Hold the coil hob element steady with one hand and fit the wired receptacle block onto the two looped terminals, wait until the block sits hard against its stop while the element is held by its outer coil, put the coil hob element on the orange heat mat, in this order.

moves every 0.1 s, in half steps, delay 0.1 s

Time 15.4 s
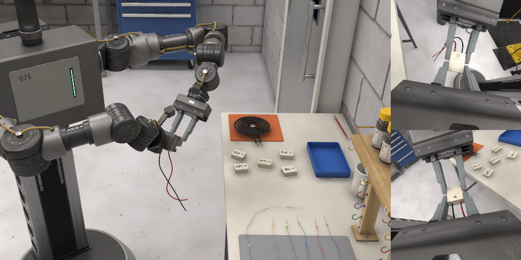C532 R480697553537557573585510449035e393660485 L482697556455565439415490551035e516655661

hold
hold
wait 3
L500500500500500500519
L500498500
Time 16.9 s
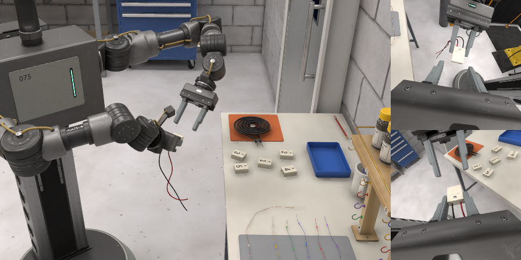C532 R480697553537557573585510449035e393660485 L489691564456562435413487547056e511651671

L554494552495474528504
L555498555493470529500
L555498555493470527500
L555498555493470527500
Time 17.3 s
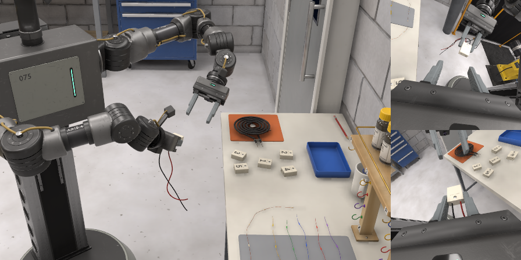C532 R480697553537557573585510449035e393660485 L500690574458552426409472532060e501649684

L555498553493470529503
L555498553495470530500
L557498553495470530500e461508534
L557498555493470527500
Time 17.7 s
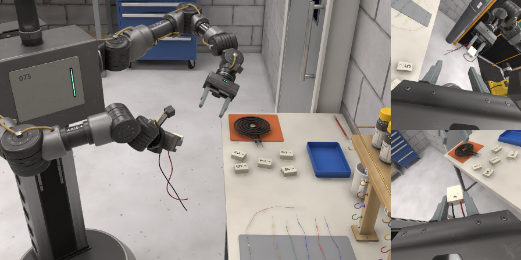C532 R480697553537557573585510449035e393660485 L511689585465541416412455515063e492647693

L557498555493470527500
L555498555493470527500
L557498555493468529503
L553504556493470529500
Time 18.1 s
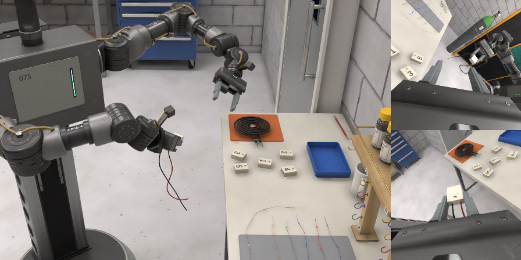C532 R480697553537557573585510449035e393660485 L522689595476532408420440500063e485649699

L546508559495470530500
L535518565495470530500
L526522568493470529500
L520528571493470527500e446536527
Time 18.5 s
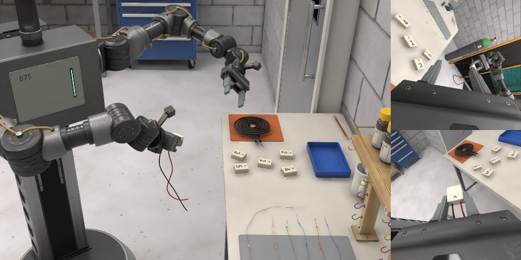C532 R480697553537557573585510449035e393660485 L531691607490525404436425487066e478652703

L517530574493468529500
L515532574495470530500
L515534576495470530500
L517534574495470528500
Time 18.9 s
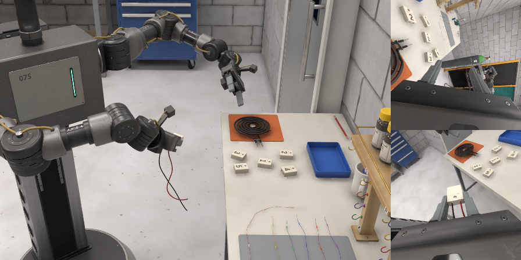C532 R480697553537557573585510449035e393660485 L534696620504520402453414481066e468659708

L517534576493468529500
L515532574493470529500
L515534576495470530500
L515534576495470528500
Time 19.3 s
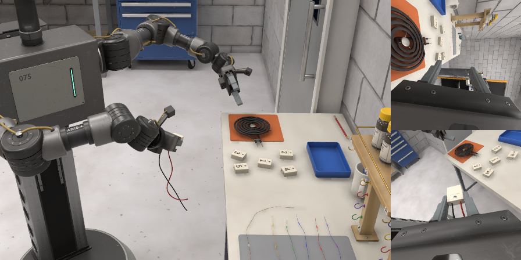C532 R480697553537557573585510449035e393660485 L538704636522518404478405477066e458665711

L515534576495470528500
L514532570493472527500
L511528561494476523500
L510520547497482518500
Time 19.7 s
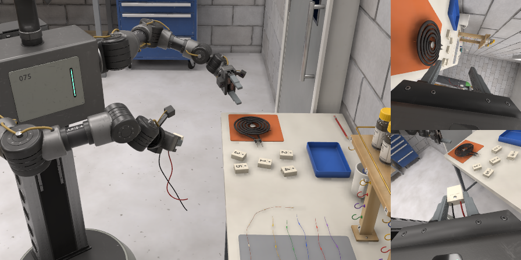C532 R480697553537557573585510449035e393660485 L541710651536520409501402479066e451669713

L506514532498488512500
L503506515499494506500
hold
hold
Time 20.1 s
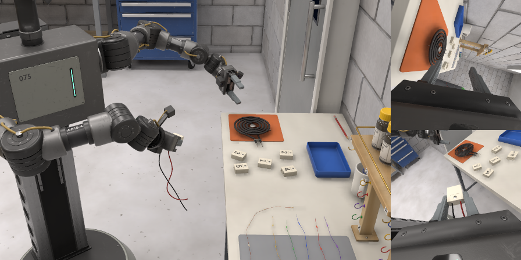C532 R480697553537557573585510449035e393660485 L542713656541522412509402481066e449671713

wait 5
L501508496
L503522492
L506540487
L509552481
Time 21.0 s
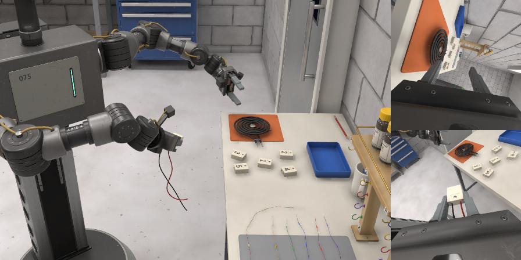C532 R480697553537557573585510449035e393660485 L542715655541522412509402480066e449672713

L510554477
L511548475
L513534474
L513520472
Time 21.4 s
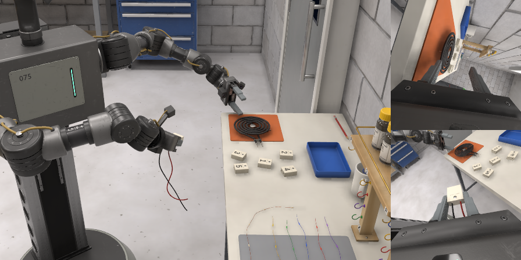C532 R480697553537557573585510449035e393660485 L544725652541521412509402481066e453678710

L513510472
L511504474
L510502477
L507500483
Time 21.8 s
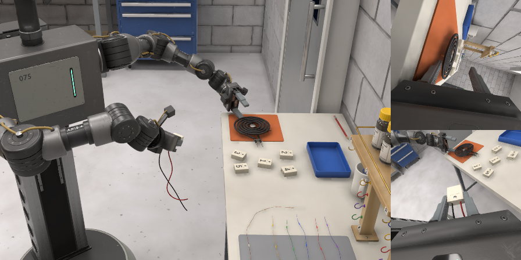C532 R480697553537557573585510449035e393660485 L547728646541522412509402480066e456681709

L504500489
hold
hold
L500500500500500500497
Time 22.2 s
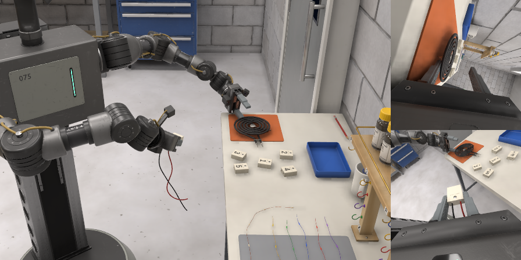C532 R480697553537557573585510449035e393660485 L548728644542522412509402480066e458681708

L500500498
L500500498500500500481
L500498498
hold
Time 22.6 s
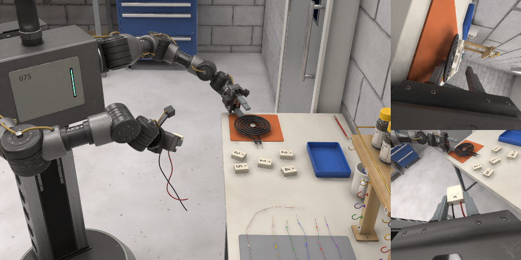C532 R480697553537557573585510449035e393660485 L548728644541522412509402480047e458681708

hold
L498498498500500500481
hold
L500498498
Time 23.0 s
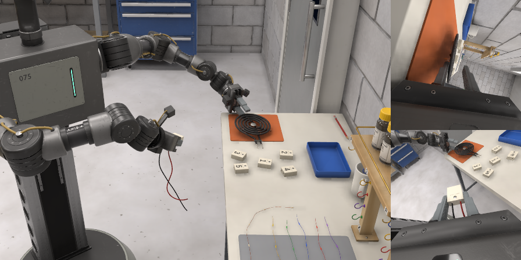C532 R480697553537557573585510449035e393660485 L548728643541522412509402480028e458681708

hold
L500498500500500500472
hold
hold
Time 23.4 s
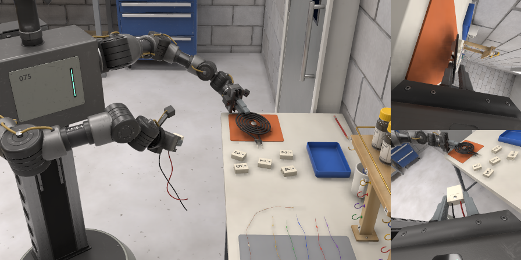C532 R480697553537557573585510449035e393660485 L548728643541522412509402480008e458681708

L500498500
hold
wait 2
L498500498
hold
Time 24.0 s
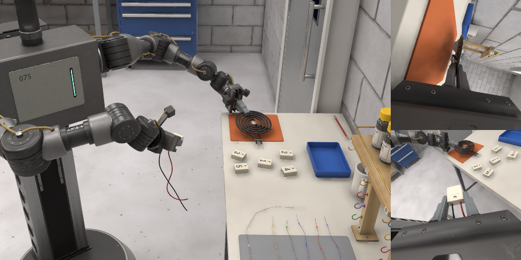C532 R480697553537557573585510449035e393660485 L548727643541521411509402481005e458681708

hold
L500498500
L500490500
L500478500
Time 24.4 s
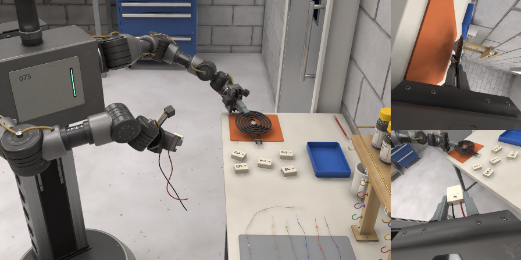C532 R480697553537557573585510449035e393660485 L548727643542521412509402481005e458681708

L498460502e490484508
L498448502
L498452502
L498464502
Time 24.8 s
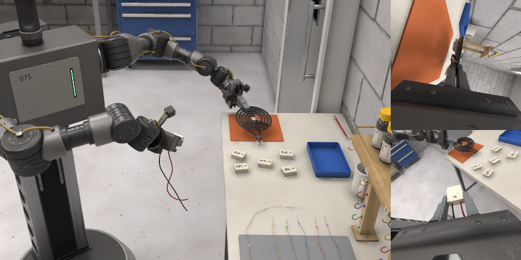C532 R481697553537557573585510449035e393661485 L548722643541523412510403480005e456678709

L498480502
hold
hold
hold
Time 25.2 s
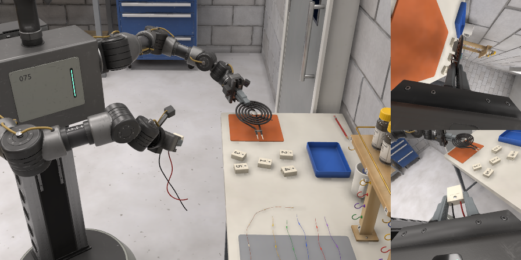C532 R480697553537557573585510449035e393661485 L548717644541523412510403480005e456676710

R496502497 L492494490496504499500
R493506495503500496500 L480488478494508499500
R488510490505502495500 L461480458492516499500
R482514485508502491500 L443474443490524498500
R480520478508504491500 L430466428488532500500
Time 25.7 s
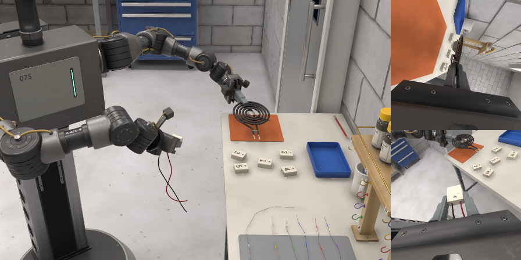C532 R480698552538555574586509449035e392663484 L545715640537520409509402482005e455676710

R478524478510504490500 L421466421488534500500
R478524476510504490500 L417468418486536499500
R478524476510504488500 L415476420486538499500e511508494
R480522478510504488500 L417482420486538501500
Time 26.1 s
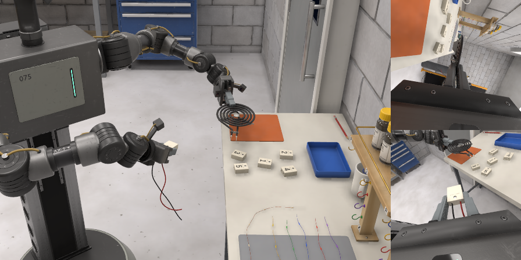C532 R476703548544548576585506447035e384672478 L530709625516513402505401488005e456675710

R481522482510504490500 L415490420486538501500
R489520492508502491500 L419496422486536501500
R497516504505502493500 L425498430486532499500
R509512520 L439500442488526500500
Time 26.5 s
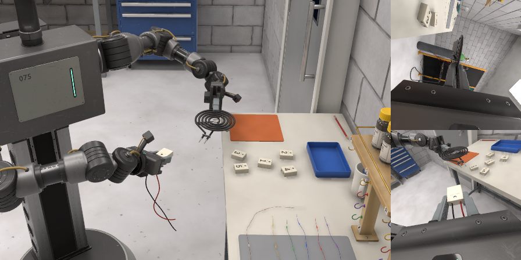C532 R472707544549540577584504445035e377681475 L514707610491504400504400496005e461677708

R515508529502500498500 L457500460492520501500
R519504532 L475500479
R519504530 L489500492498504500500
R512502523
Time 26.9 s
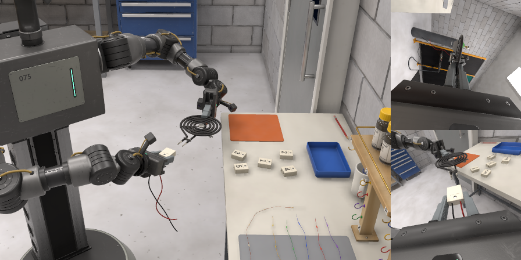C532 R475709549550538578584503445035e379683478 L504707601477498403504400501005e466678705

R507502516
hold
R502500502
hold
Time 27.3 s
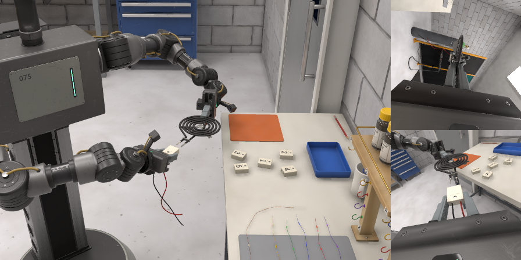C532 R477709552550538578584503445034e381684480 L504707601477498403503400501005e466679705

L498498500
R498500500
hold
hold
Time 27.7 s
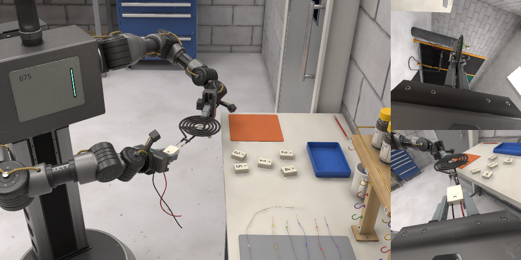C532 R477709552550538578584503445034e381684480 L504707601477498403503400501005e466679705

hold
R498498500
hold
hold
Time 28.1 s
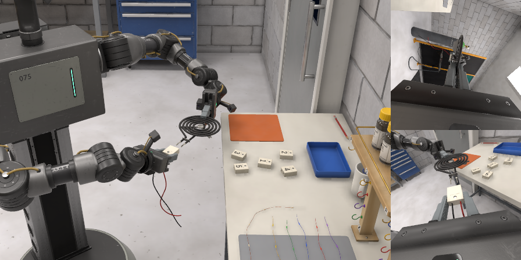C532 R477710552550538578584503445034e381684480 L504707601477498403503400501005e466679705

R498500498
hold
R498500500
hold
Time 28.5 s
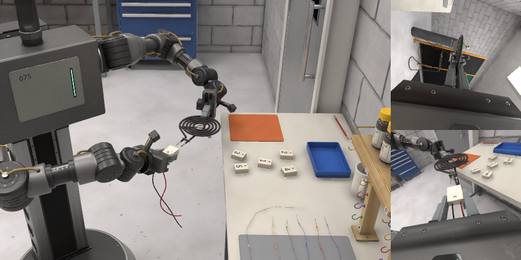C532 R477709552550538578584503445034e381684480 L504707601477498403503400501005e466679705

R500498502
R503498505
R506498511498502500500
R509498516
R511498518
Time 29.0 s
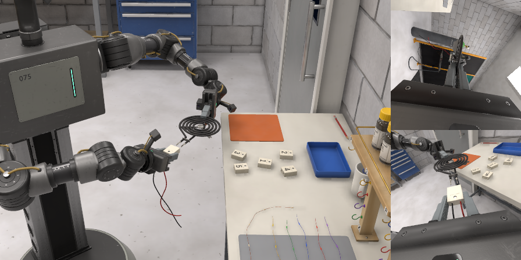C532 R477709553550538578583503445034e382684480 L504707601477498403503400501005e466679705

R509498516500502500500
R508500514
R506500513
R508500514
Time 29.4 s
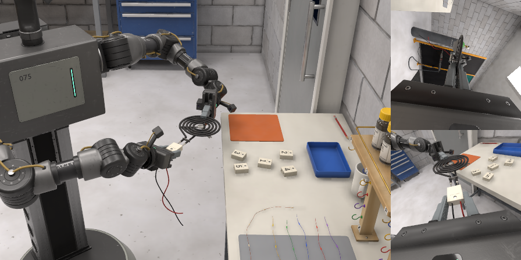C532 R480709556551539577583503444034e384684482 L504707601477498403503400501005e466679705

R509500516
R511500516 L498498498
R511498518500498498500 L495498493498500502500
R511498520 L494496491
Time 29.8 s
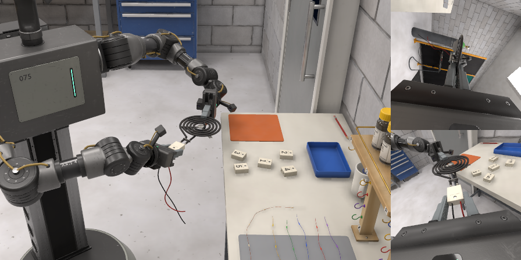C532 R481710559551539577583503444034e386684484 L504707601477498403503400501005e466678706

R509498518500496500500 L492496490
R510498522 L490496488
R510496524 L489496484
R509498526502496498500 L489496482
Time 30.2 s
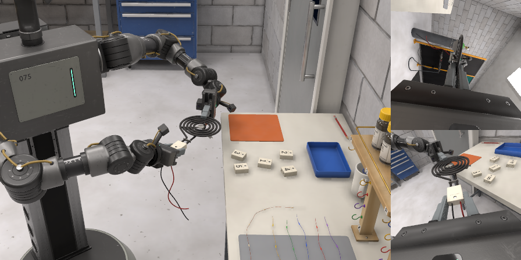C532 R483710560550540577583503445034e388683486 L504707601478498402504400501005e466679706

R506498521 L489496484
hold
hold
R504496523
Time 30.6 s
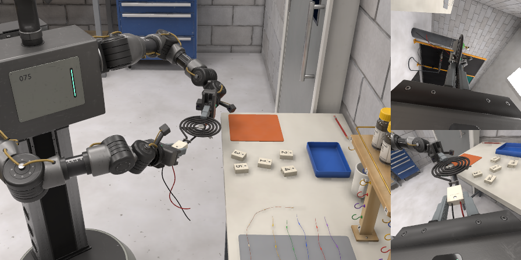C532 R483710560549539578584503445034e389682487 L504707601478498402504400501005e466679706

hold
hold
hold
hold
